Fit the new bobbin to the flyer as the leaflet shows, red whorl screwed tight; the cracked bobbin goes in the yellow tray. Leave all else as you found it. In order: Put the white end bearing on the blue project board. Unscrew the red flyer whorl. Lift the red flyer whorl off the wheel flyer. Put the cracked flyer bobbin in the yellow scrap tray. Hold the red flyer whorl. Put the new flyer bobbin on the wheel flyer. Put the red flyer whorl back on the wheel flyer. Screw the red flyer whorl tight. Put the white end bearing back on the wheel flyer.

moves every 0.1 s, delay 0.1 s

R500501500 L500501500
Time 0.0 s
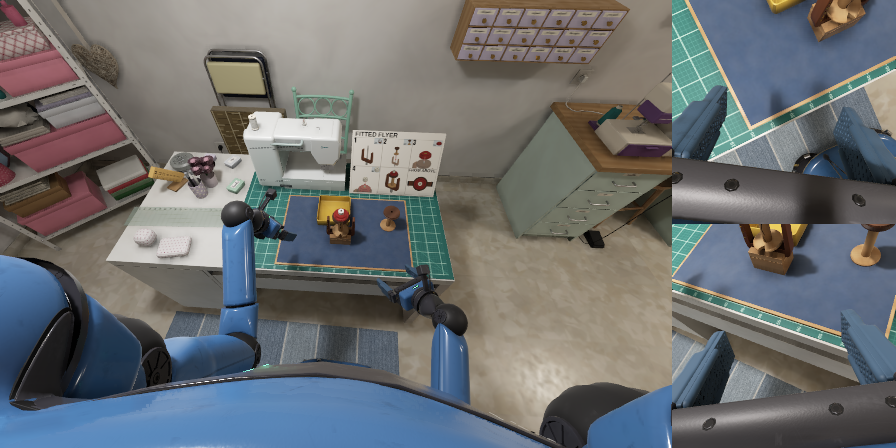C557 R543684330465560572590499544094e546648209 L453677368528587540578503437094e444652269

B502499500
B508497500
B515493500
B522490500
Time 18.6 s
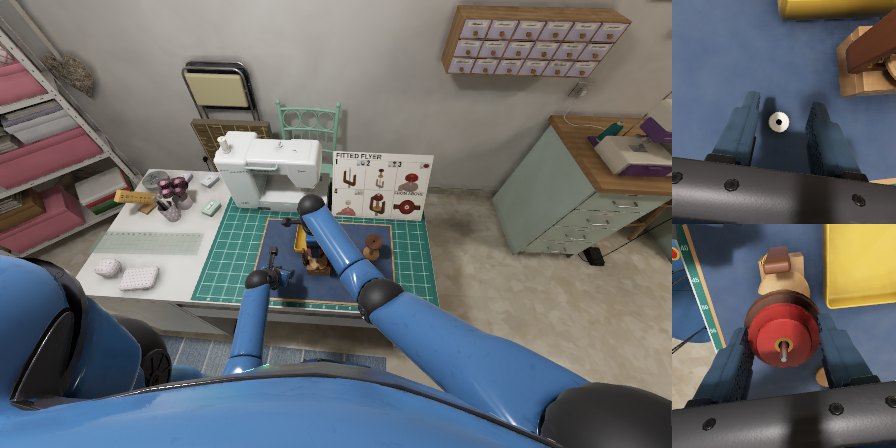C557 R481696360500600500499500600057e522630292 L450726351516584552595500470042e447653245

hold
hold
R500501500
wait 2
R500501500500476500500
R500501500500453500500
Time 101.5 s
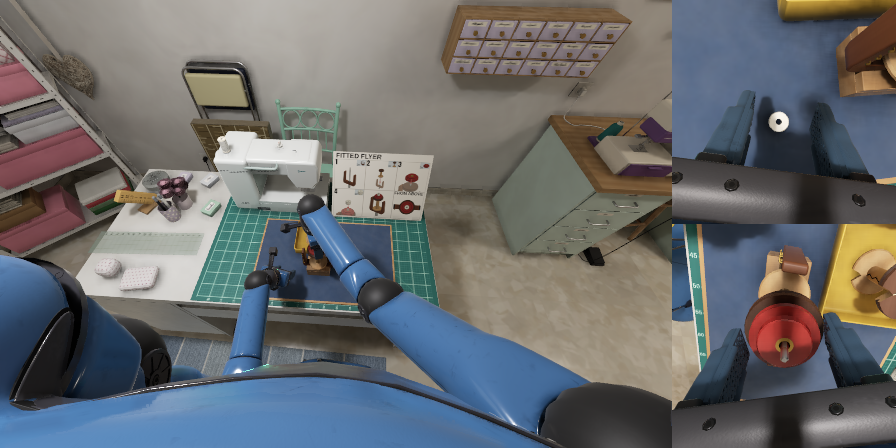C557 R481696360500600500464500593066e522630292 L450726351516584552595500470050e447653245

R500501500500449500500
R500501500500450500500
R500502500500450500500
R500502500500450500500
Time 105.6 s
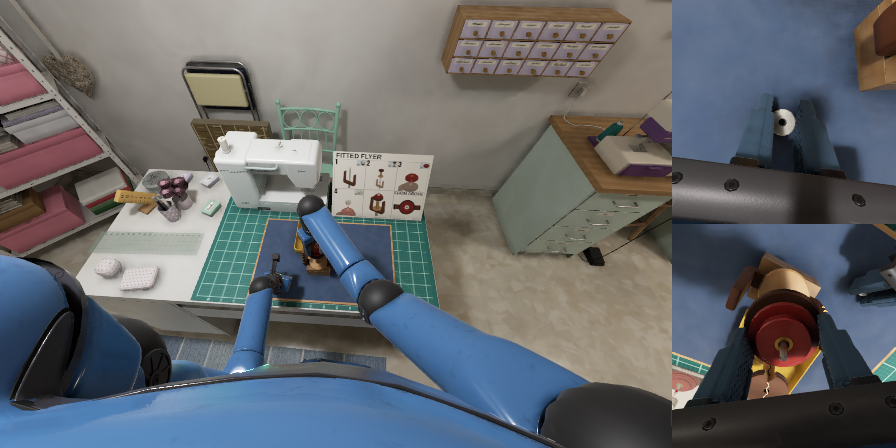C557 R481696360500600500411500454057e522631291 L450737351517584552595500470021e446653249

R500502500500553500500
R500502500500553500500
R500502500499552500500
R500502500499552500500
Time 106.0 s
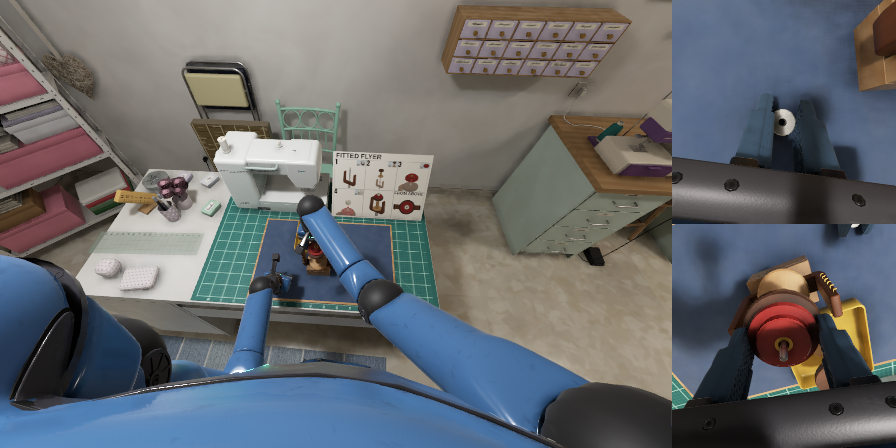C557 R481696360500600500405500532057e522630291 L450737351517584552595500470021e446653249

R500502500500553500500
R500502499500553500500
R500502499500550500500
R500502500499541500500
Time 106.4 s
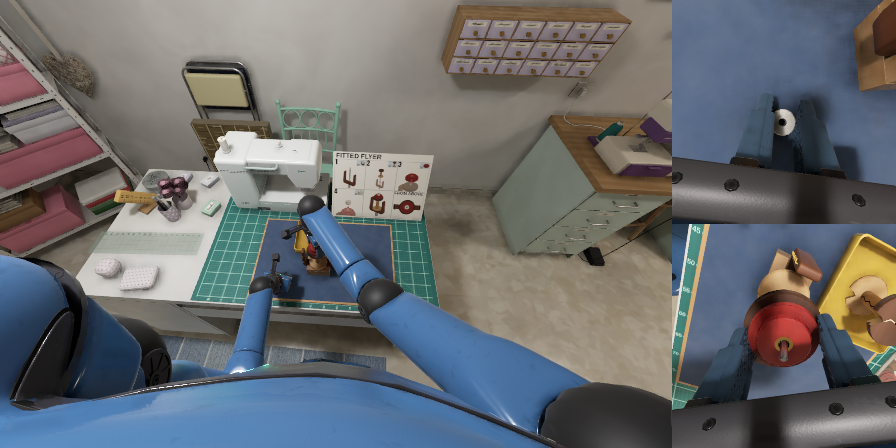C557 R481696360500600500458500591057e522630292 L450737351517584552595500470021e446653249

R500502500499530500500
R500501499499522500500
R500501499500516500500
R500501499500512500500
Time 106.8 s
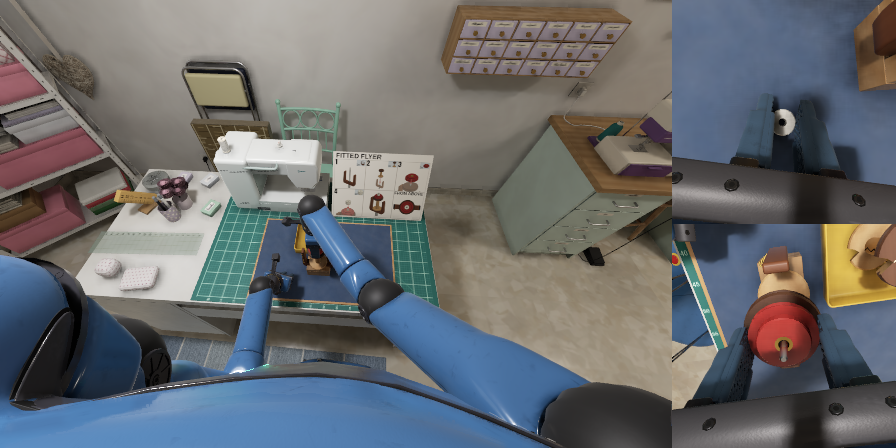C557 R481696360500600500506500600057e522630292 L450737351517584552595500470021e446653249

R500501500499510500500
R500501500
R500501500500502500500
hold
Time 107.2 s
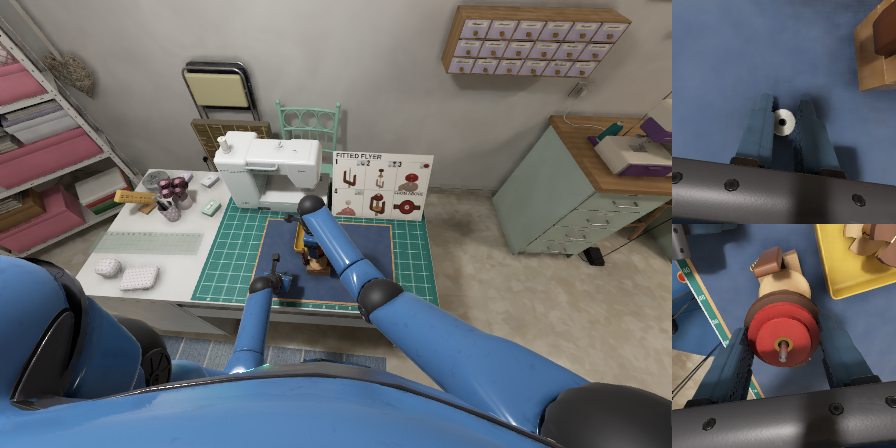C557 R481696360500600500519501598057e522630292 L450737351517584552595500470021e446653249

hold
R500501500500510500500
R500501500500517500500
R500501500500512500500
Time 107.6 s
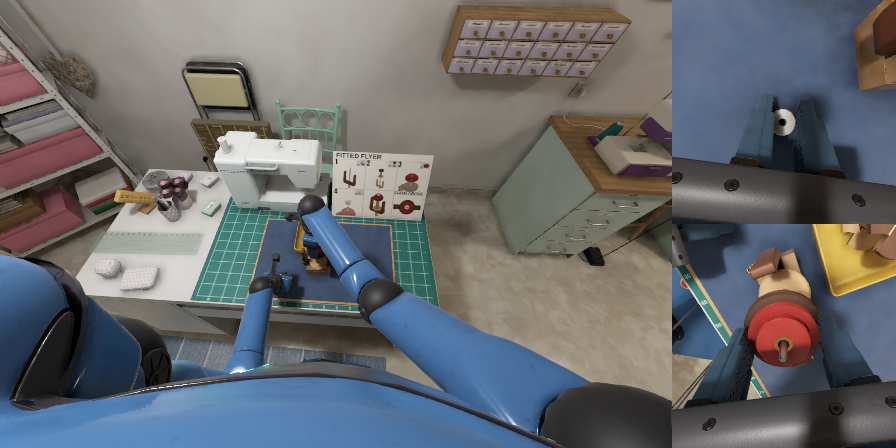C557 R481696360500600500525500597057e522630292 L450737351517584552595500470021e446653249

hold
R500501500500501500500
hold
R500501500500502500500
R500501500500510500500
R500501500500517500500
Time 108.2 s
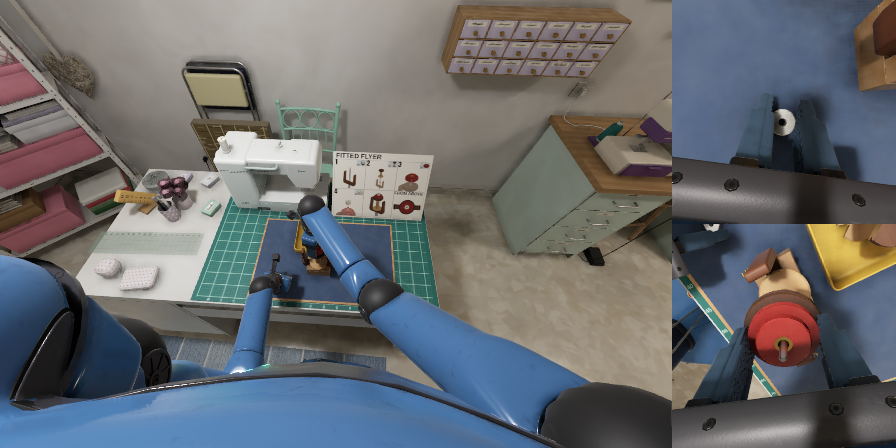C557 R481696360500600500537500593057e522630292 L450737351517584552595500470021e446653249

R500501500500513500500
hold
hold
R500501500500510500500
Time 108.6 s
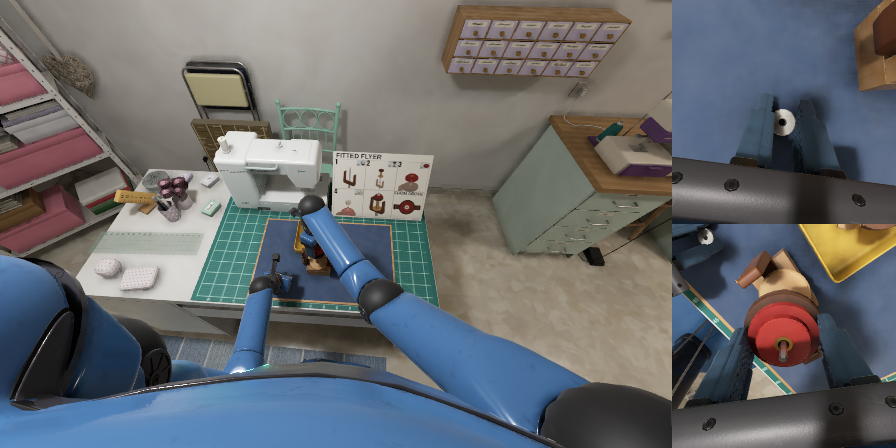C557 R481696360499600500549500587057e522630292 L450737351517584552595500470021e446653249

R500501500500518499500
R500501500500513500500
hold
R500501500500501500500
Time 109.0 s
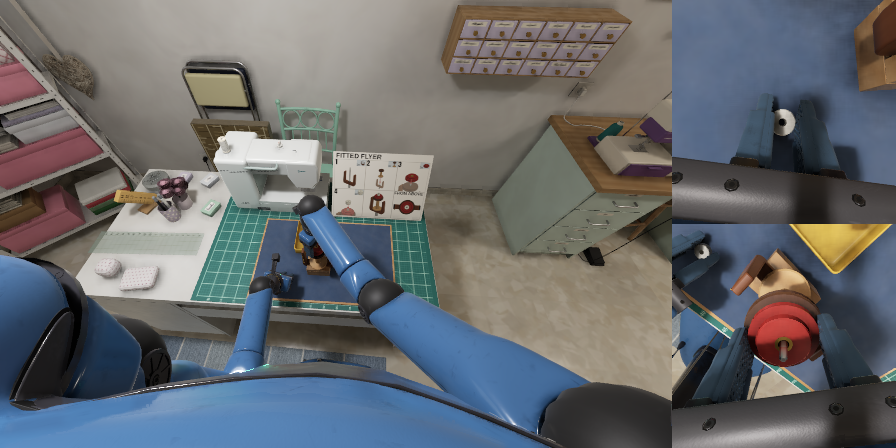C557 R481696360500600500562500578057e522630292 L450737351517584552595500470021e446653249

hold
R500501500500500500510
R500501500500500500509
hold
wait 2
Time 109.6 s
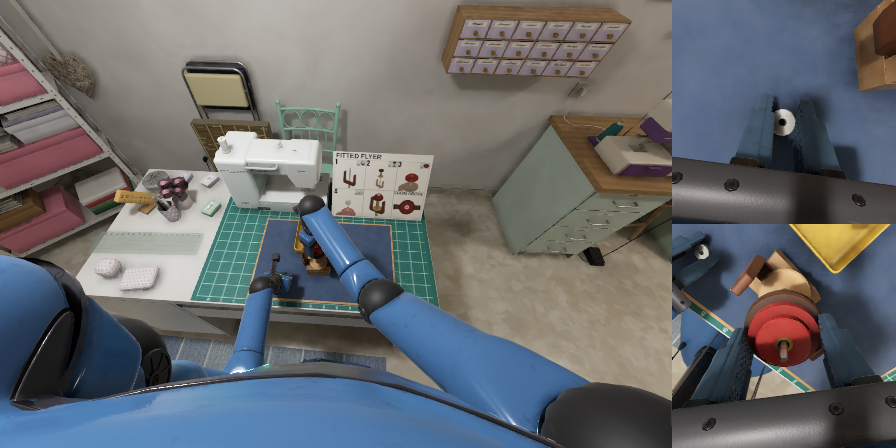C557 R481696360500600500563500578066e522630292 L450737351517584552595500470021e446653249

hold
R500501500500496500500
R500501500500478500500
R500501501500459500500
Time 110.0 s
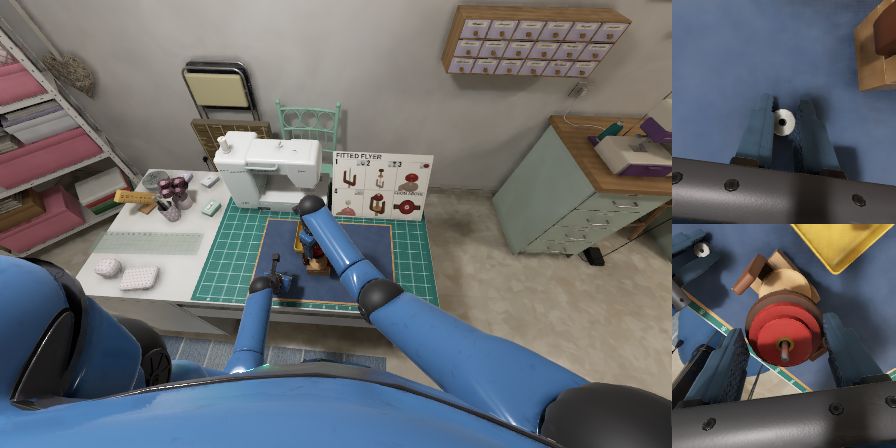C557 R481696360500600500557500582066e522630292 L450737351517584552595500470021e446653249

R499501501500451500500
R500501500500449500500
R500502500500448500500
R500502500500452500460
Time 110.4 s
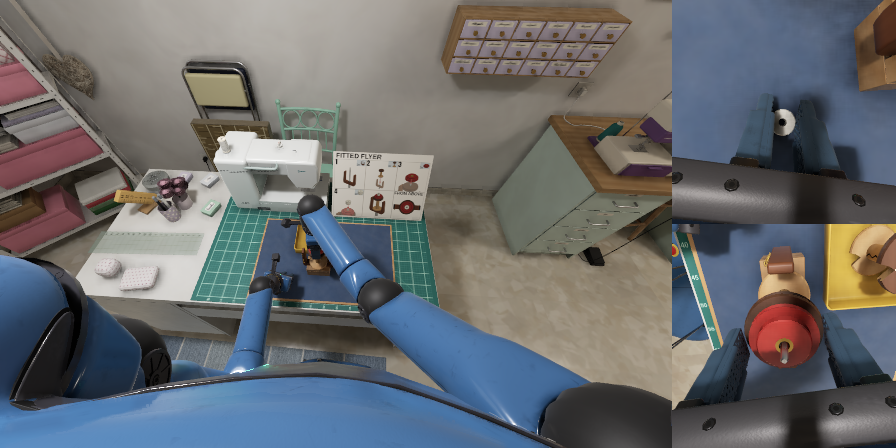C557 R481696360500600500486500599066e522630292 L451737351517584552595500470021e446653249

R500501500500470500460
R500501500500489500460
R500501500
R500501500500500500490
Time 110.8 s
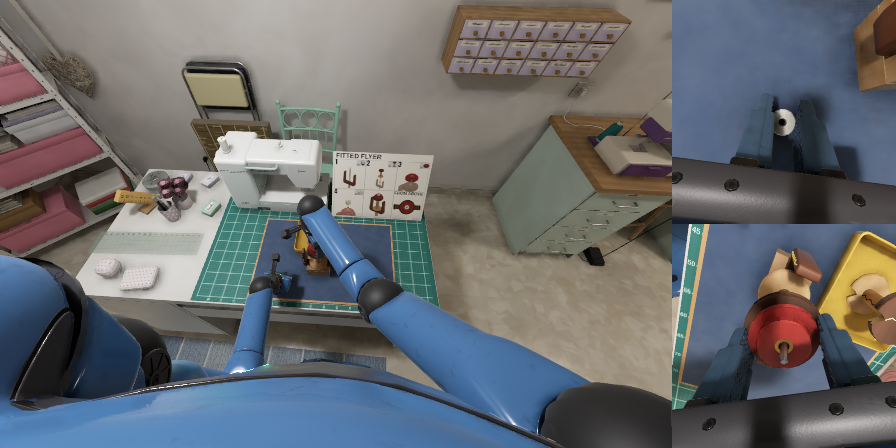C557 R481696360500600500450500587057e522630292 L450737351517584552595500470021e446653249

R500501500500500500490
R500501500500500500490
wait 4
R500501500500509500500
R500501500500517500500
R500501500500512500500
hold
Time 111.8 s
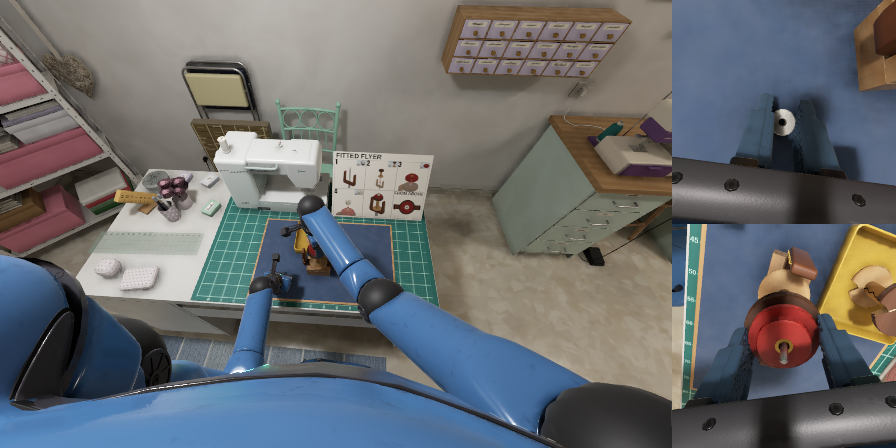C557 R481696360500600500461500592057e522630292 L450737351517584552595500470021e446653249

hold
R500501500500507500500
R500501500500511500500
R500501500500508500500
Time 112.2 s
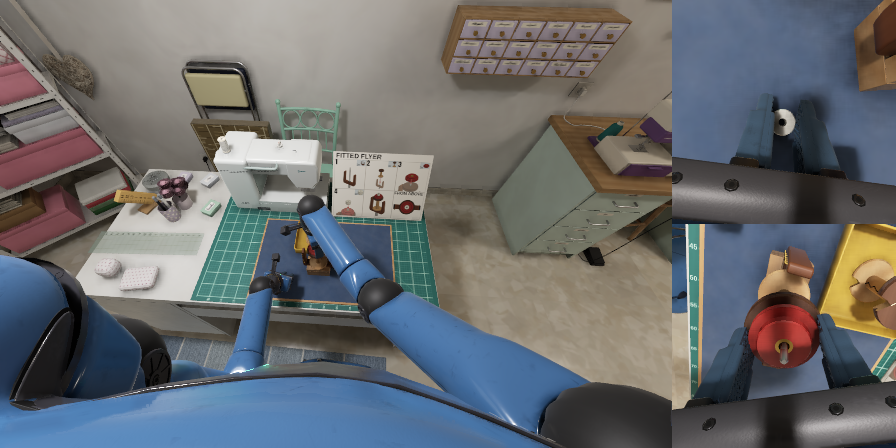C557 R481696360500600500466500594057e522630292 L450737351517584552595500470021e446653249

hold
hold
R500501500500501500513
hold
hold
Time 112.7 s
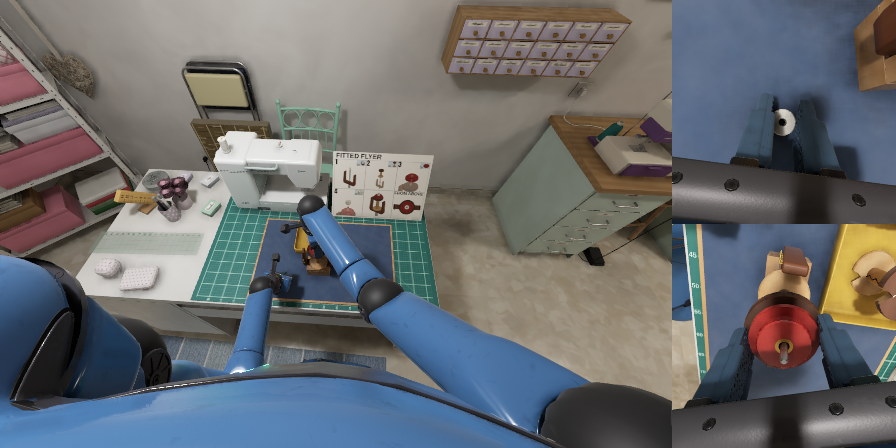C557 R481696360500600500472500596057e522630292 L450737351517584552595500470021e446653249

hold
hold
R500501500500501500500
R500499500
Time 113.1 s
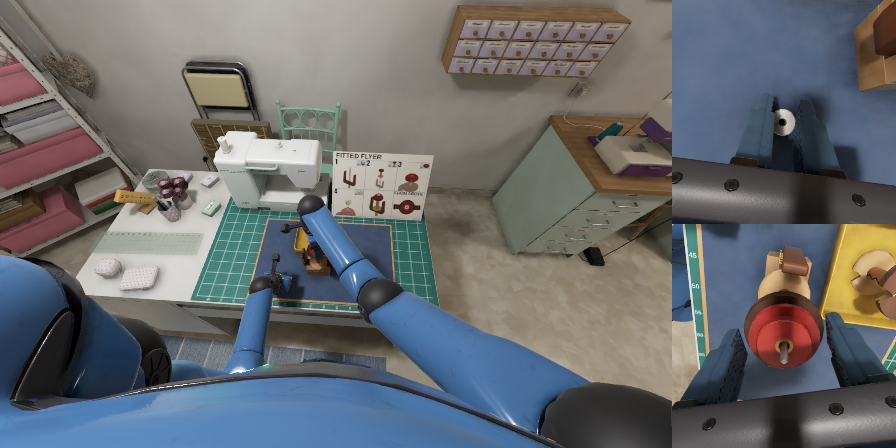C557 R481696360500600500473500596070e522630292 L450737351517584552595500470021e446653249

R500490500
R501482502500501500524 L500499500
R508479513501505503500 L500486500500501500500
R516481523502510506500 L501471500500502500500
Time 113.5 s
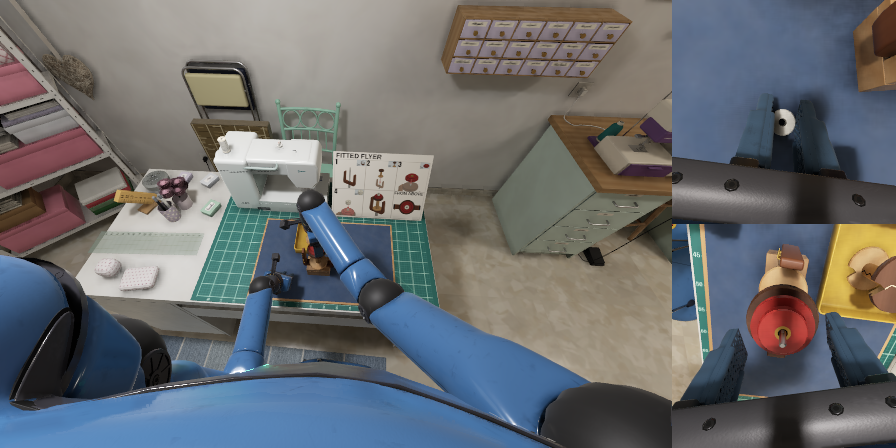C557 R481690361499600500475500597070e522630292 L451736351517584552595500470021e447653249

R514488521502514508500 L504459501500503500500
R509495514502515509500 L507452502500505500500
R507497512502515509500 L510450503500507500500
R506497512502516509500 L514450505500507500500
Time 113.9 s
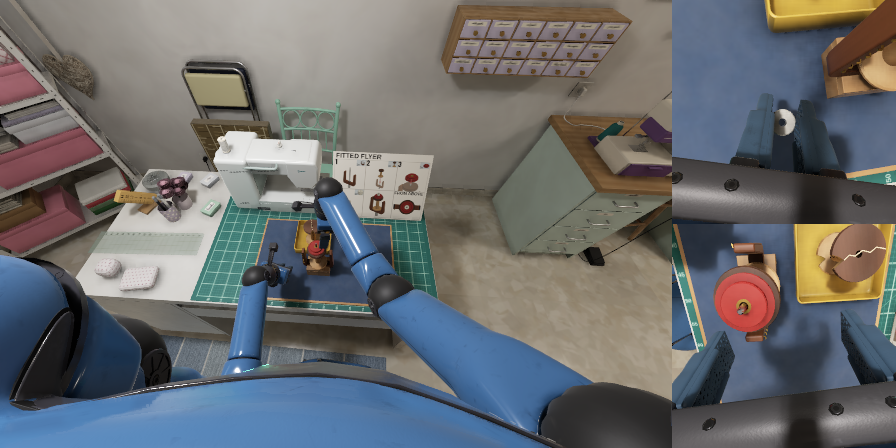C557 R487685369487599504496495600094e527631294 L452716351520584551593500464021e447653243

R506496513502516510500 L520452507499506500500
R507496514503515510500 L525455509499506500500
R509497515503515509500 L532460512500506499500
R510496516502516509500 L537464514500506499500
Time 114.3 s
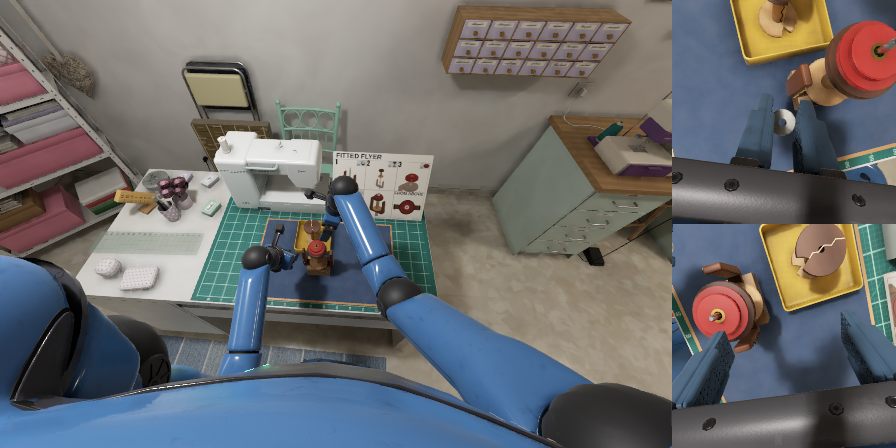C557 R490683375475596513521493597094e532633293 L462695355524584549590500456021e446653246

R510496517502516509500 L540468514500507500500
R510496518503516509500 L540474513500508500500
R511496518503516509500 L530489511500506499500
R511495518502515509500 L519503507500504499500
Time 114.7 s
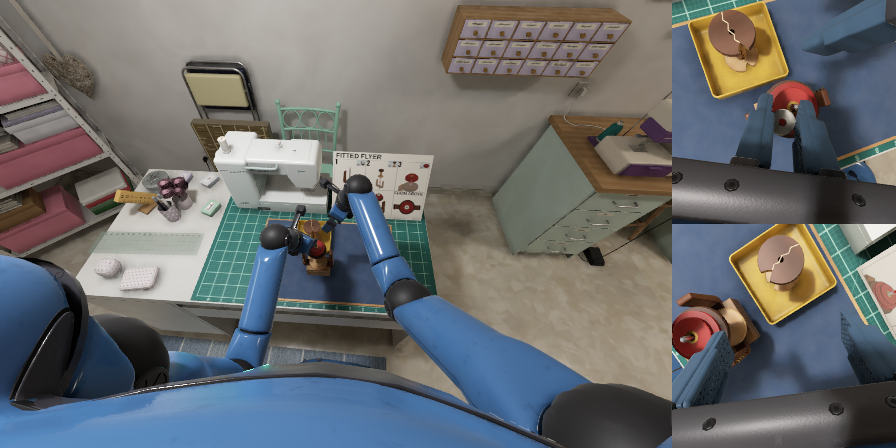C557 R494681382467592522543494590094e537634293 L477683360528584546585500448021e446653256

R512495519502515509500 L509506503
R512495519503514509500
R509497514502511507500
R506498509501507504500
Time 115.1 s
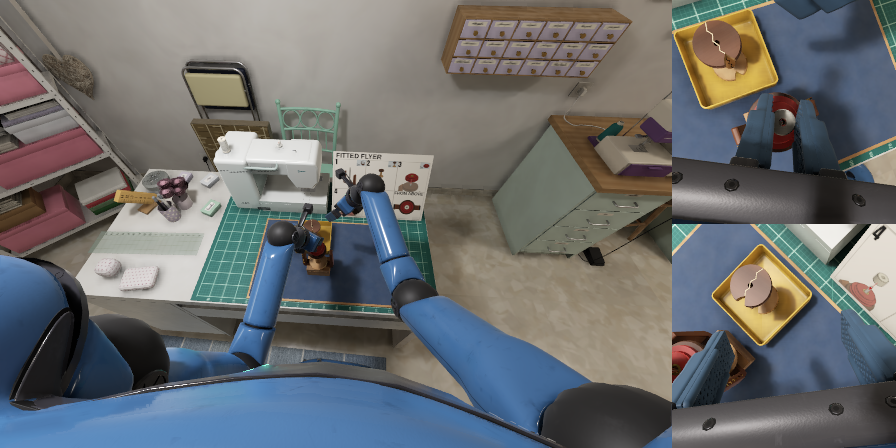C557 R500678391461585534565499576094e540635293 L482683362530584545583500445021e447653259

R503499504501504502500
hold
hold
hold
L500503500
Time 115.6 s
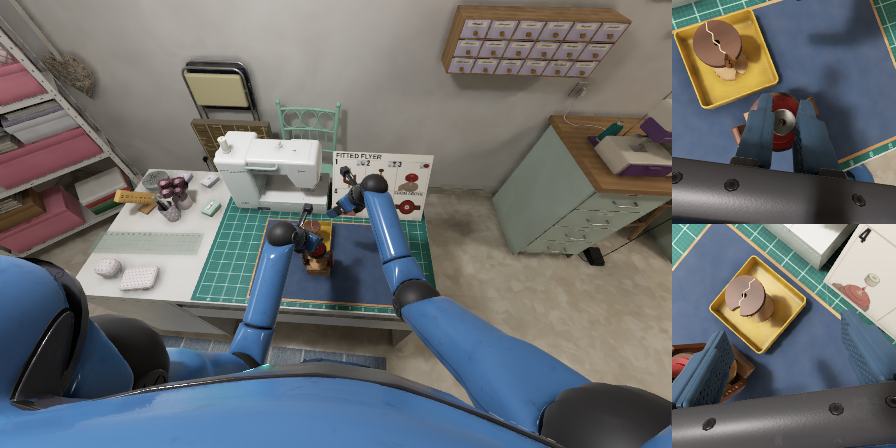C557 R501678393460584537569501573094e541635293 L482683362530584545583500445021e447653259

L500506500
L500508500
L500508500
L500509500
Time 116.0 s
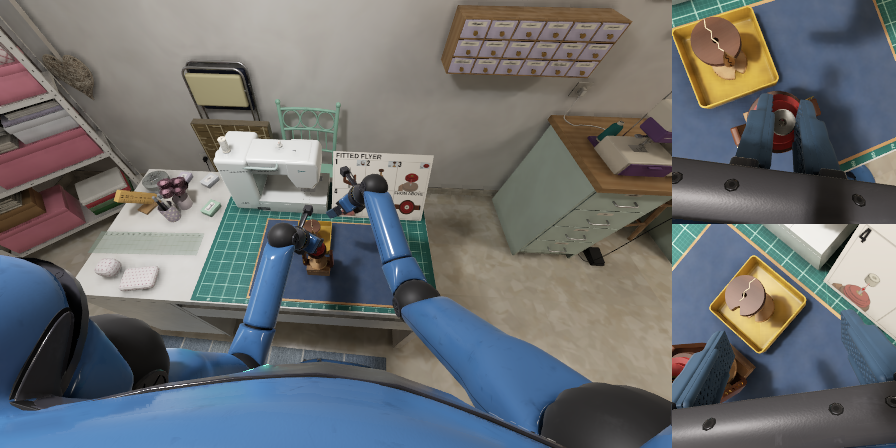C557 R501678393460584537568501573094e541635293 L482686362530584545583500445021e447653259

L500510499
L500509500
L500508500
hold
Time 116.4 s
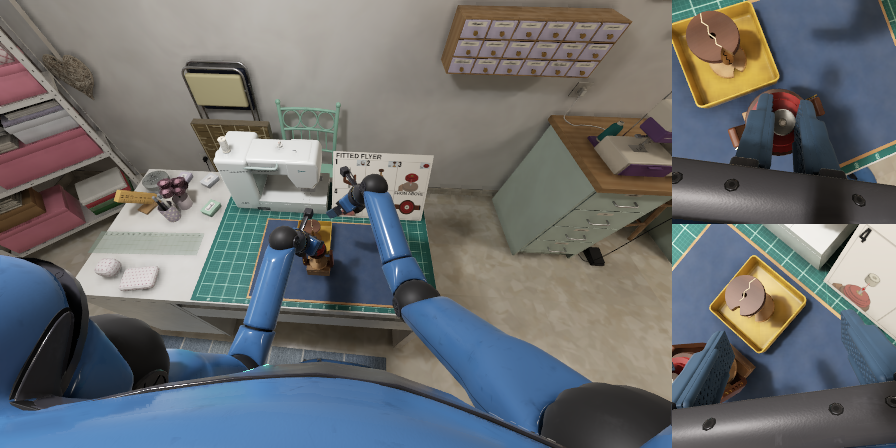C557 R501678393460584537568500573094e541635293 L482689362530584545583500445021e447653258

hold
hold
L500502500500500500519
hold
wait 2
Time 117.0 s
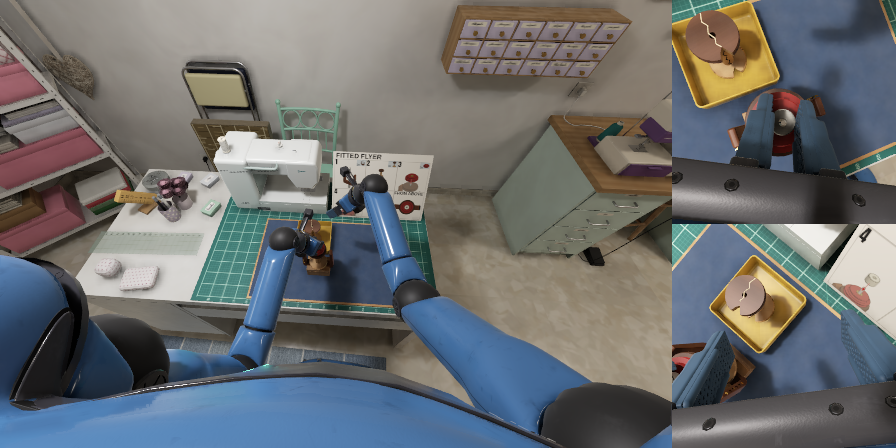C557 R501678393460584537568500573094e541635293 L482690362530584546583500445021e447653258

L500502500
hold
R500501500 L500499500500500500540
L500487500500499500540
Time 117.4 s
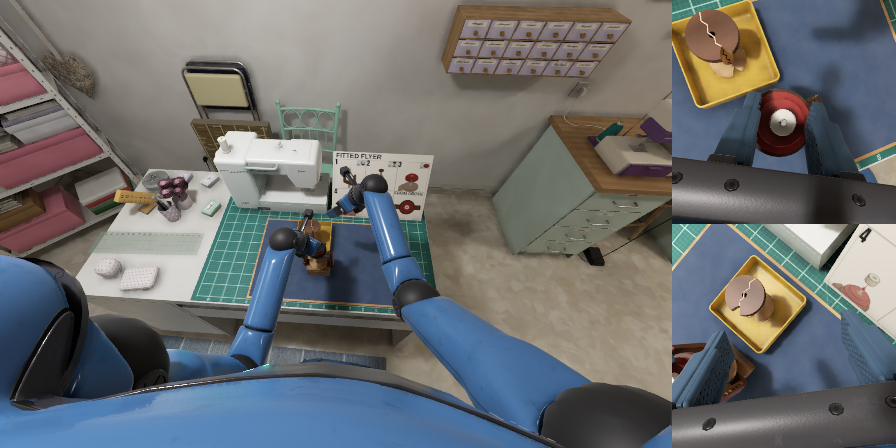C557 R501678393460584537568501573094e541635293 L482690362530584545583500445040e447653258

L497474499500497500540
L486468494500494500500
L474468490500491500500
R500501500 L464475485500490500500
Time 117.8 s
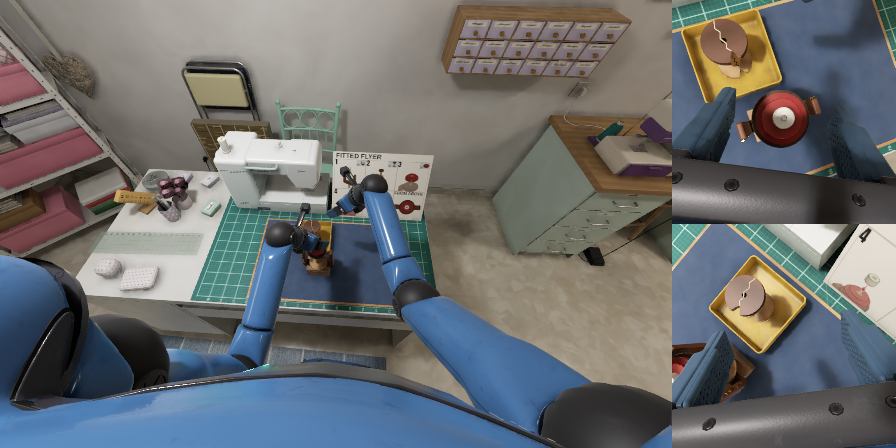C557 R501678393460584537568501573094e541635293 L479680361528584547586500449080e447653258

L457483482500490500500
L455487482500490500500
L456489482499491500500
L464492485499493501500
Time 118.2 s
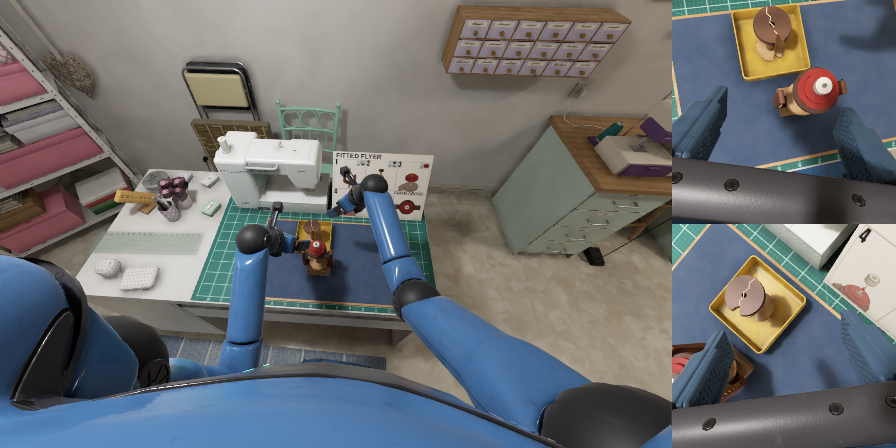C557 R501678393460584537568501573094e542635293 L462670354521583551593499463094e446653250

L475496490500495501500
L487499495
hold
L500501500
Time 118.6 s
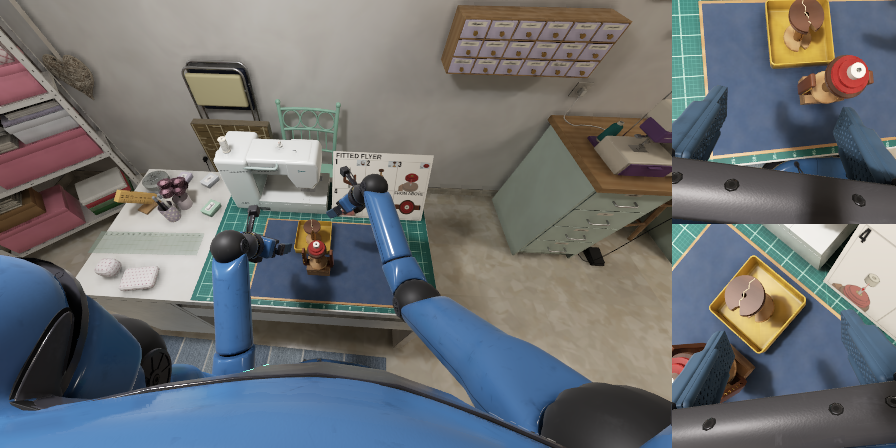C557 R501678393460584537568501573094e541635293 L450667349517584552595500470094e447653246

hold
hold
hold
hold
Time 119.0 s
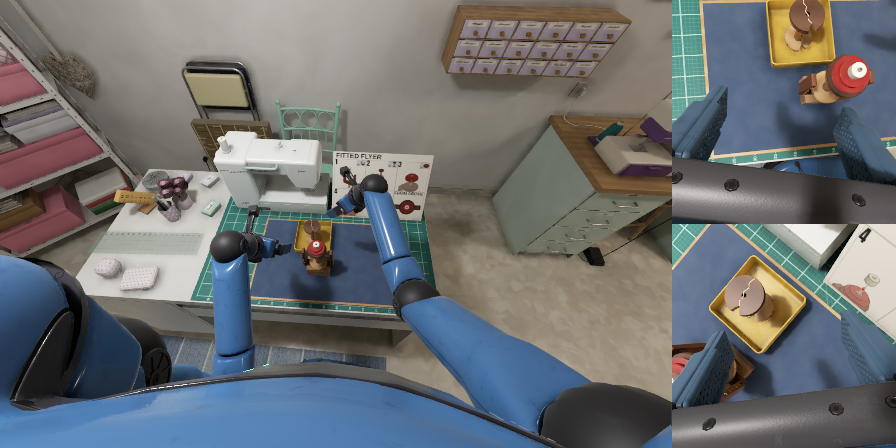C557 R501678393460584537568501573094e541635293 L450667349517584552595500470094e447653246

hold
hold
hold
hold
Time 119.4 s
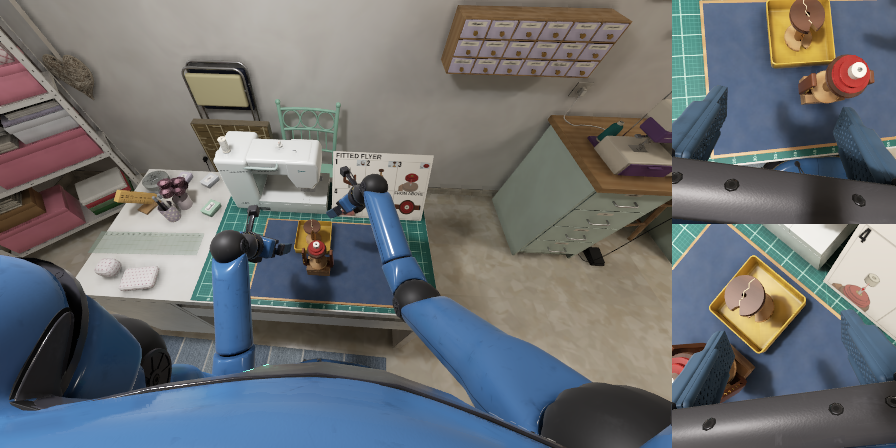C557 R501678393460584537568500573094e541635293 L450667349517584552595500470094e447653246

done
